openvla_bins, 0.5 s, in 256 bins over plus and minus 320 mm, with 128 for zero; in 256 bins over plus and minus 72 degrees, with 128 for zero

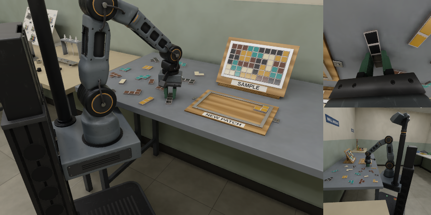R 38 -57 1074, 1 86 50, -99 -7 14, 24. Base. Camera 500, -1 -87 -50

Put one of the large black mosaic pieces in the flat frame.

130 122 124 128 126 127 0 128 128 128
